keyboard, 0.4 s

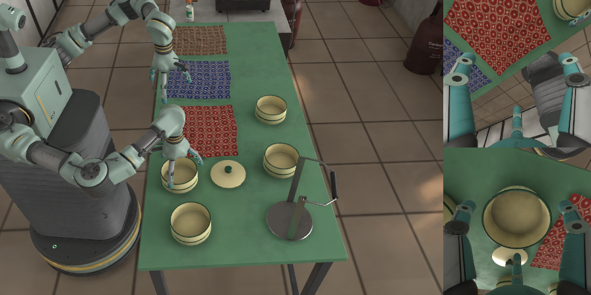R -144 972 785, 0 100 0, 24 0 97, 142, tips 0 -82 147, 71 41 147, -71 41 147. L -188 805 1036, 0 100 0, -7 0 -100, 142, tips 0 82 147, 71 -41 147, -71 -41 147. Base. Camera 1847, 1 74 67, 100 -1 0

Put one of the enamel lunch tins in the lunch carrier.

R> f10
